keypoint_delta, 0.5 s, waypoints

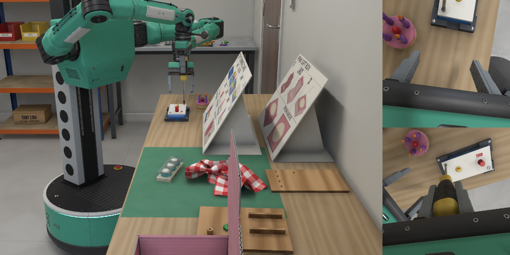R -34 400 1844, 0 100 -1, -19 0 -98, 29. L -51 514 1947, -2 87 -50, -100 0 3, 85. Base. Camera 582, 0 34 94, 100 1 0

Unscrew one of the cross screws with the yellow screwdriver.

R502503502474499465524500533 L500500500 B500500500
